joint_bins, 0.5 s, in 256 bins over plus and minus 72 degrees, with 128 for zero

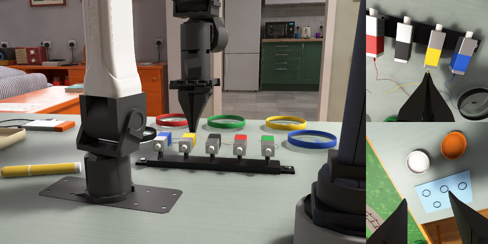R joints 1 23 78 78 90 1, 398 -294 118, 3 0 -100, 1 100 0, 75. L joints 13 1 122 61 88 19, 255 235 46, -7 -3 -100, -11 99 -2, 1. Camera -338 56 217, 92 31 -24, 31 -95 -2

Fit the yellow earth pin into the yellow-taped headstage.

128 128 128 128 128 128 255 128 127 129 127 128 127 0
